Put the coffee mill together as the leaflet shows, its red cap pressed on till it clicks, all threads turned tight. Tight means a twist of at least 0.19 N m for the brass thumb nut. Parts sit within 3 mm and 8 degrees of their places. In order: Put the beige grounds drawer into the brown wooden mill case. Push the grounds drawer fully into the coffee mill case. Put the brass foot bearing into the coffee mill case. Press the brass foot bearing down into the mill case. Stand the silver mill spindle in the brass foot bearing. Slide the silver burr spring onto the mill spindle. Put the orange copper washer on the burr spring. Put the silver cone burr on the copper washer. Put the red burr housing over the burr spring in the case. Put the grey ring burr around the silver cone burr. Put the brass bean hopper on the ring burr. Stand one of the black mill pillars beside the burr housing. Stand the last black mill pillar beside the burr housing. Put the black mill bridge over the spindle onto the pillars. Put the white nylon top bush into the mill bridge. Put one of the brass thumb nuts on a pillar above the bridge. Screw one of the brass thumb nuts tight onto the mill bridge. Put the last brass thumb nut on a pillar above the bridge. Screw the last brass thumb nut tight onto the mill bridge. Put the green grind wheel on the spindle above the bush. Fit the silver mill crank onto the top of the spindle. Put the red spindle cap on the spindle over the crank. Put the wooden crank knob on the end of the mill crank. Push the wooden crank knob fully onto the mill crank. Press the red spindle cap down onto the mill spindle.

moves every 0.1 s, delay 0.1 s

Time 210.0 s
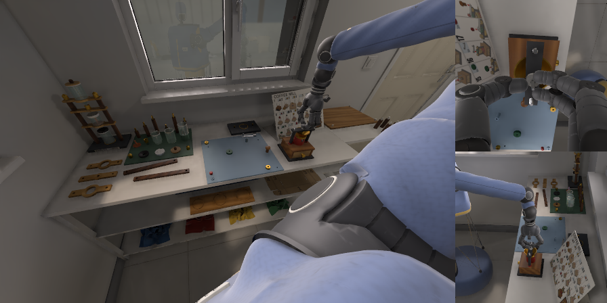C542 R609611428500600501517501401005t500484658i515512660m485512659e648483333

R500504499t500501501i500501501m500501501
R500504499
R500506498499500500500
R500508498
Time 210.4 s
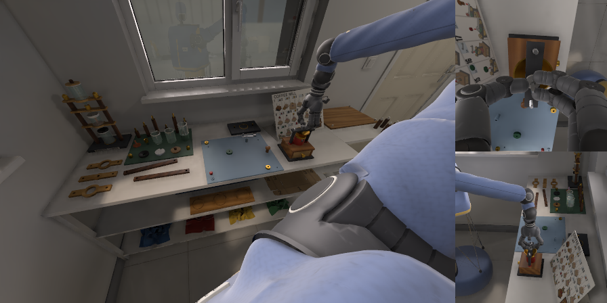C542 R609612429500600501517501401004t500486658i515512659m485512659e648484334

R500509499m500502501
R500511499i500502502m500502502
R500512498t500499502
R500513498t500498503i500503503m500503503
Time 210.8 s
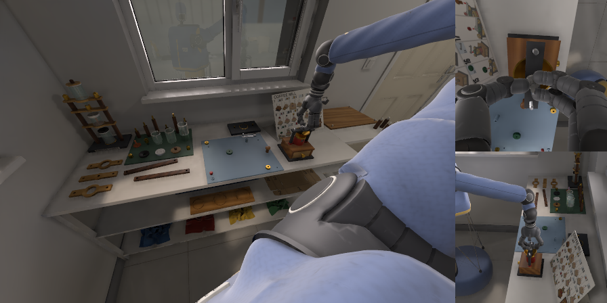C542 R609613429500600500517500401003t500487657i515512658m485512658e648485335

R500513498t500500501i500501501m500501501
Rt500502499i500499500m500499500
R500499499t500503499i500497500m500497500
Rm500498501
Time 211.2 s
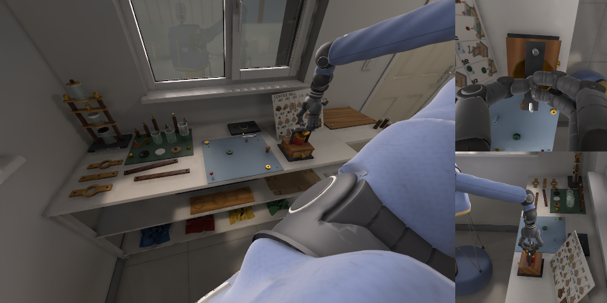C542 R609614429500600500517500401001t500488655i515511657m485511657e648485335

Rt500502500
Rt500502500i500499501m500499501
Rt500502500i500499501m500498501
Rt500502500
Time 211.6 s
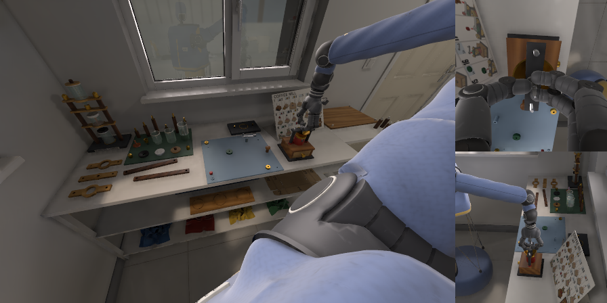C542 R609614429499600499517500401000t500490655i515509657m485509657e648485334

Rt500501500m500500501
R500499498t500494502i500507502m500507502
Rt500485503i500515502m500516502
Rt500481504i500517502m500516502
Rt500482504i500517502m500517502
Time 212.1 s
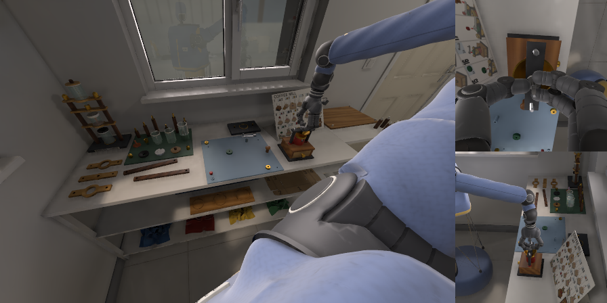C542 R609614428499600500517500401013t500482657i515516658m485517658e648485334

Rt500491502i500514502m500513502
Rt500498500i500505501m500505501
Rt500501498i500499500m500499500
Rm500498500
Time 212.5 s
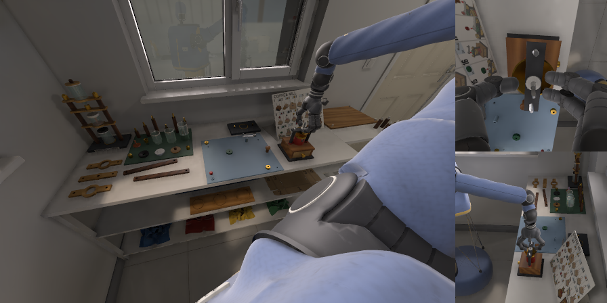C542 R609614428499600500517500401038t500469660i515530660m485530660e648485334

hold
hold
hold
R500494498
R499485498
